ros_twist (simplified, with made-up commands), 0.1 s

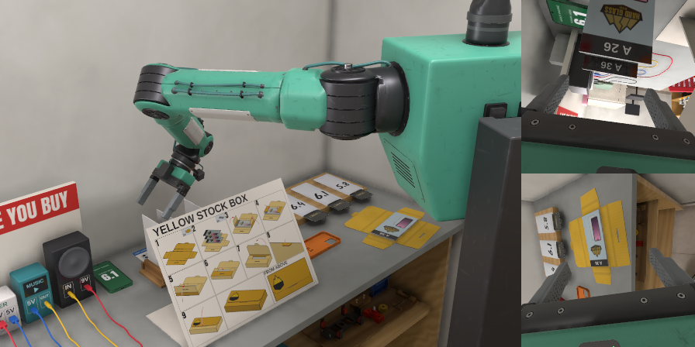R 468 -225 162, 67 9 -74, -61 -51 -61, 110. L 522 602 213, -36 61 -70, -86 -51 0, 105. Base. Camera -931 629 926, 90 -19 -40, -21 -98 -1

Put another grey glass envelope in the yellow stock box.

right_twist: {linear: {x: 0.000, y: 0.000, z: 0.000}, angular: {x: 0.00, y: 0.00, z: 0.00}}
right_gripper: {position: 0.110}
left_twist: {linear: {x: -0.010, y: 0.006, z: -0.121}, angular: {x: 0.04, y: 0.00, z: 0.00}}
left_gripper: {position: 0.102}
cmd_vel: {linear: {x: 0.000, y: 0.000}, angular: {z: 0.00}}
